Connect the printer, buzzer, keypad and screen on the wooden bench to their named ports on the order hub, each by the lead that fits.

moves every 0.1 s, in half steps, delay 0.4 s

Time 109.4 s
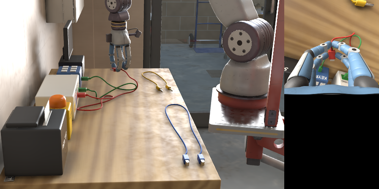C519 R480609659503600501544500410000t518495646i518507646m482517647r482484647e531479617

R453514593502524500500
R442522584502524502500
R431534559500520502500
R428538535500514500500
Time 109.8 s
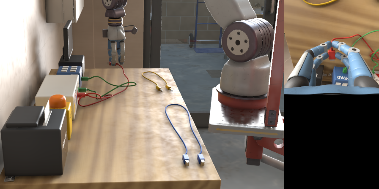C519 R474610684503600500522500402000t518494646i518507646m482517647r482484647e527489629

R438534518502508500500
R455526512
R476512505
R492504501
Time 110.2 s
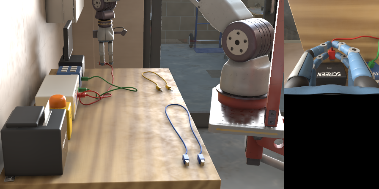C519 R463614698503600500508499400000t518494646i518508646m482517647r482484647e520505640

hold
hold
Ri500496499
hold
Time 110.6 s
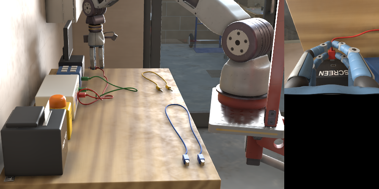C519 R453620701504600500504500400000t518494646i518508646m482517647r482484647e513516642

R506506501
R516514502500500502500
R525522503
R527524503499500504500
R522528501
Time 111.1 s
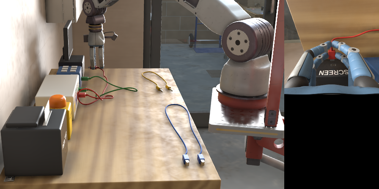C519 R453620701503600500504500400000t518494646i518507646m482517647r482484647e513516642

R514526502500500502500
R504522500t500501499i500498499m500495498r500505498
Rt500495500i500504500m500496499r500503499
Rt500489501i500510501m500498500r500501500
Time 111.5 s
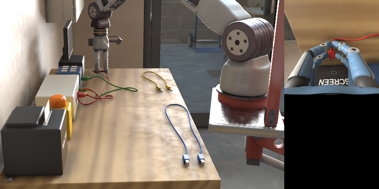C519 R458624702501600500504500400000t518494646i518507647m482517647r482484647e515514643

Rt500488501i500512501m500499500r500499500
Rt500492500m500498500r500499500
Rt500498500r500501500
Ri500503500r500501500
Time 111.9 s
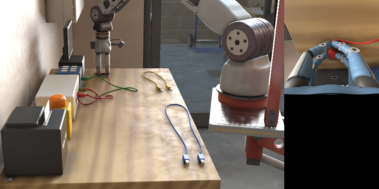C519 R459627702500600500504500400001t518491646i518508646m482517646r482484647e516515644

R500506500500500500500
Rt500501500i500501500m500497500
Ri500499500
hold
Rt500502500i500498500m500499500r500501500
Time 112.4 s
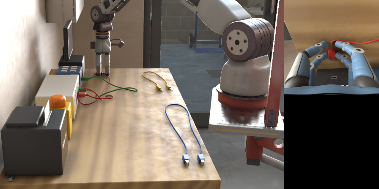C519 R459627702500600500504500400019t518482646i518517646m482517647r482483647e516515644

Rt500504500i500496500m500499500r500501500
Rt500504500i500496500m500500501r500500501
Rt500504500i500496500m500499500r500499500
Rt500504500i500496500m500499500r500499500
Rt500504500i500496500m500499500r500499500
Rt500504500i500496500m500499500
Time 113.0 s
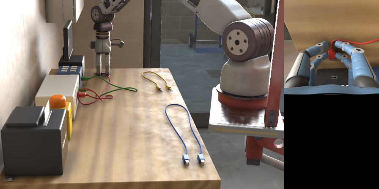C519 R459627702500600500504500400015t518485646i518516646m482517647r482483647e516515644

Rt500504500i500496500
Rt500504500i500496500
Rt500504500i500496500
Rt500504500i500495500
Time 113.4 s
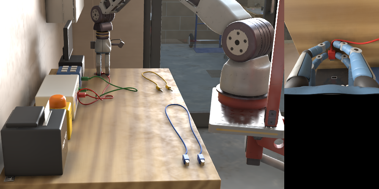C519 R459627702500600500504500400007t518489646i518512646m482517646r482483646e516515644

Rt500505500
Rt500506500i500494500
Ri500493499
Ri500492499
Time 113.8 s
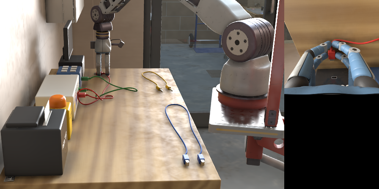C519 R459627702500600500504500400000t518494647i518509647m482518647r482482647e516515644

Rt500511494i500485493m500488496r500512496
Rt500525484i500466478m500468484r500532484
Rt500536472i500452459m500454467r500547467
R500502500t500538469i500449453m500451462r500549462
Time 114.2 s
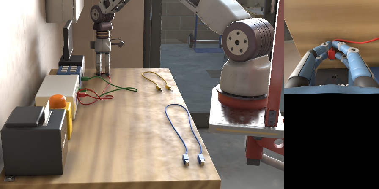C519 R459627702501600500504500400000t518496648i518508648m482518647r482482647e516515644

R500488500
R500470500r500548463
R500456500
R500464500
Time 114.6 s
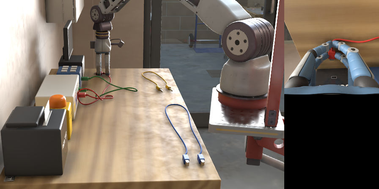C519 R459627702501600500504500400000t518498647i518508648m482515646r482485646e516515644

R500482500
hold
hold
hold
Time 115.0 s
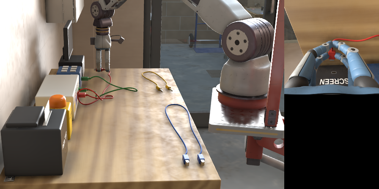C519 R459622702500600500504500400000t518498647i518507648m482515646r482485646e517512643

hold
hold
R502500500
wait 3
R486502498502496502500
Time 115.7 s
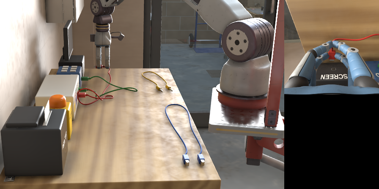C519 R459619702500600500504500400000t518498647i518508648m482515646r482485646e517510643

R473504495502492502500
R469504496502492502500
R475502497504494501500
R486500498502496502500
hold
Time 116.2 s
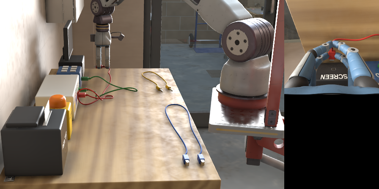C519 R459619702500600500504500400000t518498647i518508648m482515646r482485646e517511642

hold
hold
R494498499
R486498500
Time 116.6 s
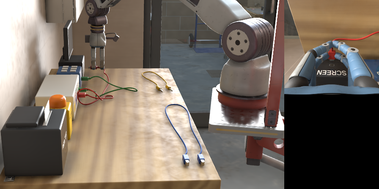C519 R453620701499600502510503401000t518498647i518508648m482515646r482485646e515513641

R484500498
R486500498
R486500498502500500500
R488500500502500502500
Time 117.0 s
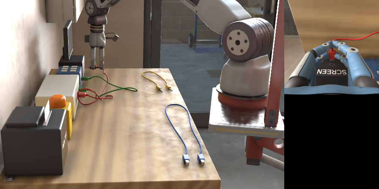C519 R452620701499600502510502401000t518498647i518507648m482515646r482485646e515513641

R490500499
R492500501
R490500499
R488498500
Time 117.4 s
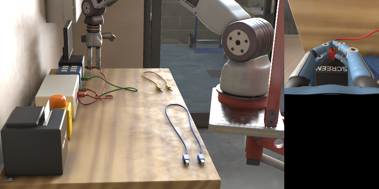C519 R449620700499600503510503401000t518498647i518507648m482515646r482485646e513515641

R486498500
R486500498
R484500498
R482498498
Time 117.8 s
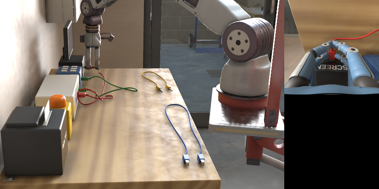C519 R448620700498600503510503401000t518498647i518508648m482515646r482486645e512516641

R478498499
R480498499
hold
R482498498
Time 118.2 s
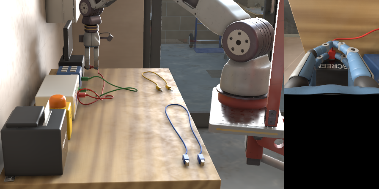C519 R447620700499600503510503401000t518499646i518508648m482516646r482486645e511517641

hold
hold
R490498499t500536471
R498498498
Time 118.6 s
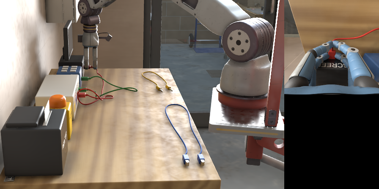C519 R446620700499600503510503401000t518499646i518508648m482516646r482486645e511518641

R500498498
R502498498
hold
hold
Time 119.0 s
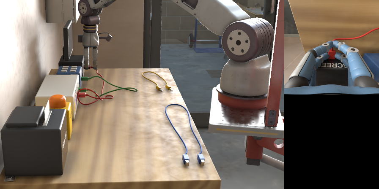C519 R446620700499600503510503401000t518499646i518508648m482515646r482486645e511517641

R498498498
Ri500450454m500452463r500547464
R498498498t500524482i500461470m500462476r500537476
Rt500499496i500489491m500486494r500513494
Rt500480500i500513498m500506500r500493500
Rt500478501i500517500m500509501r500491501
Rt500483502m500510501r500490501
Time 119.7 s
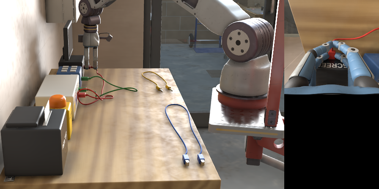C519 R446620700498600503510504401000t518499646i518508648m482515646r482486646e511517641

Rm500506501r500494501
Rt500499500m500502500r500498500
Rm500499500r500501500
hold
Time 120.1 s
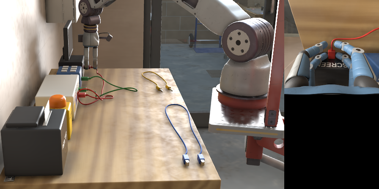C519 R446619700498600503510504401023t518479646i518518646m482521646r482479646e511516641

hold
R502482500
R508462501500500498500
R527448503
R547448504
R561460504
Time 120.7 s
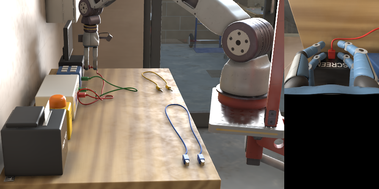C519 R446620700498600503510504401031t518476647i518523646m482524647r482476647e511516641

R563480504
R553490503
R539494505
R520498501
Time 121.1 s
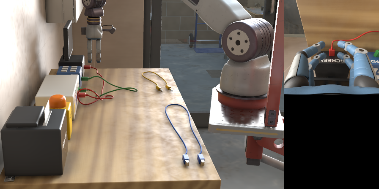C519 R452610701499600503510504401031t518476647i518523646m482524647r482476647e516509639

hold
hold
hold
Rt500497501i500503501m500503501r500497501
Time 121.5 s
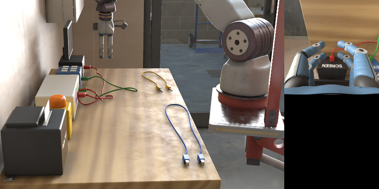C519 R463607701498600503510503401031t518476647i518523646m482524647r482476647e522501639

Rt500485504i500515504m500515504r500486504
Rt500470504i500532504m500532504r500468504
Rt500462501i500542500m500542500r500458500
Rt500467497i500536496m500535496r500464496
Rt500479495
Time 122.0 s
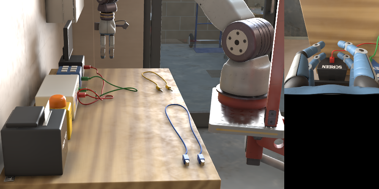C519 R464607701499600503510503401035t518474647i518525647m482525647r482475647e523500639

hold
hold
hold
B498500501
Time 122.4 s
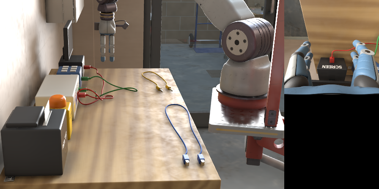C519 R464607701499600503510503401121t518432649i518569648m482569649r482431649e523500639

B489497505
B474493513
B459490520
B450488524
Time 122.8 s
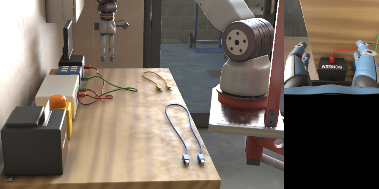C519 R464607701499600503510503401126t518426646i518574647m482573647r482426647e523500639

B449488524
B454491522
B466494517
B482497510
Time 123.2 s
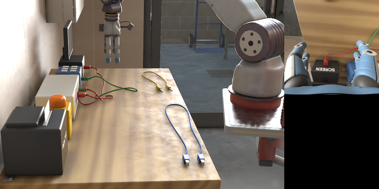C519 R471607694499600503514503401126t518426646i518574647m482573647r482426647e530500635

hold
hold
hold
hold
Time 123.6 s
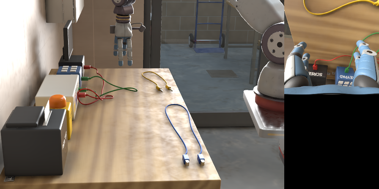C519 R482607683498600503520503402126t518426646i518574647m482573647r482426647e546500627

hold
R502500498500502500500t500501501
R512502490500516500500t500505501i500496500m500497500r500504500
R522504480500532500500t500508500i500493500m500493500r500507500
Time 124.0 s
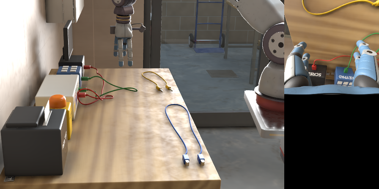C519 R481607683498600503520503402126t518426646i518574647m482573647r482426647e547500627

R529506471500552500500t500510500i500490500m500491500r500510500
R529506467498570500500t500510499i500490499m500490499r500510499
R527506467498578500500t500508499i500490499m500490499r500510499
R523506470498580500500t500506500i500490500m500490500r500510500
R521504470498580500500t500505500i500489500m500490500r500510500
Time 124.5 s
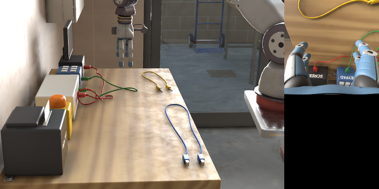C519 R484607681499600503508503400123t518431647i518570647m482570647r482430647e548498625

R517504472500580500500t500506500i500489500m500489500r500511500
R513504474500580500500t500507500i500488498m500489498r500512498
R513506476498580500500t500508500i500489493m500489494r500512493
R512504480498582500500t500508500i500489489m500489489r500511489
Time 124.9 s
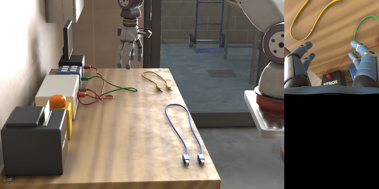C519 R489608675500600503462503407101t518441646i518558646m482558647r482442646e551493622

R510504482498582500500t500508497i500490487m500490487r500510487
R510504484498580500500t500508493i500490491m500490490r500510491
R510504484500580500500t500508490i500490495m500490494r500510495
R508504486500580500500t500509488i500497498m500497498r500503498
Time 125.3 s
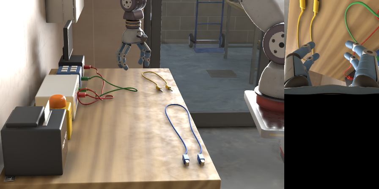C519 R493609668501600502413502451076t518450647i518542644m482543645r482458644e552490619

R510506488500580500500t500510491i500497499m500497499r500502499
R510504492500580502500t500509495i500497500m500496500r500503500
R510504492500580502500t500507498m500496500
R512504494500580500500t500500502i500497499m500497499r500504499
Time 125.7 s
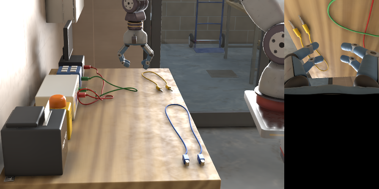C519 R495610665502600501400502509051t518462640i518529631m482529631r482471631e553489618

R514504496500580500500t500505498i500484493m500484493r500516493
R516504496500582502500t500503499i500499500m500499500r500501500
R516506496500582502500i500503502m500503502r500496502
R518506498500580500500r500492503
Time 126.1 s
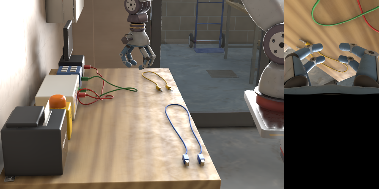C519 R497611662501600500422501563036t518473631i518525631m482525631r482475631e554488618

R520506498500580500500
R522506498500580500500
R526506495500580500500
R528506493500580500500
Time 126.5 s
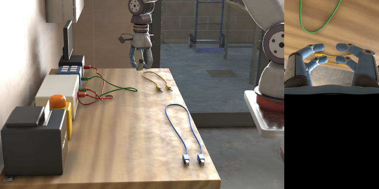C519 R500612661500600499465501594026t518476630i518518628m482518628r482482629e555486617

R530508493500580500500
R532512493500580500500
R534512491500580500500
R534516489500574498500
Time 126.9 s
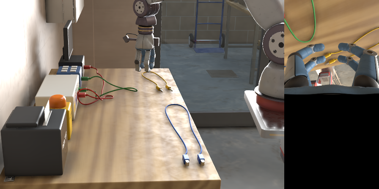C519 R505614661500600499530501595031t518476630i518523631m482523631r482476630e557485617

R528522491500564498500
R516528496500546500500
R508530498500526500500
R502520500500510500500
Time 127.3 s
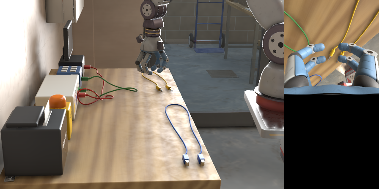C519 R512616659499600500579501562031t518476630i518523631m482524631r482476631e560483617

hold
hold
R500506500t500503500i500498500m500498500r500502500
R498510498t500502500i500499500m500499500r500501500
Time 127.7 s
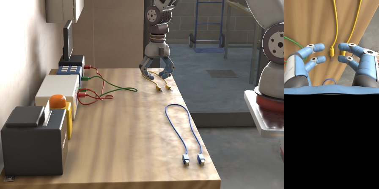C519 R516620658500600500595500532031t518476630i518523631m482524631r482476630e560484619

R498512496t500507497i500491496m500491496r500509496
R498512496502500500500t500501500i500499500m500499500r500501500
R500518498i500497499m500497499r500503499
R500524498t500506497i500488495m500488495r500512495
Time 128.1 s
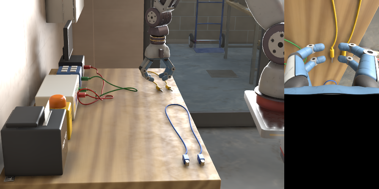C519 R516622658500600500595500530031t518476630i518523631m482524631r482476631e559485619

R500524500t500499501i500501501m500501501r500500501
R498520500t500499501
R494516498
R490512496
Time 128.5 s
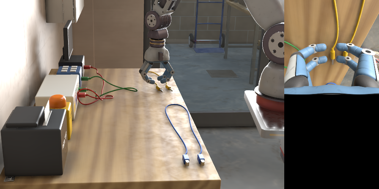C519 R515626657500600501595500530023t518480630i518519629m482519630r482480629e558486620

R488512496
R486514494500500500500
hold
Rm500501501
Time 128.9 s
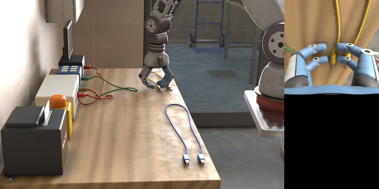C519 R515630657500600501595500530022t518481630i518519630m482519630r482481630e555489621

hold
Ri500497502
hold
hold
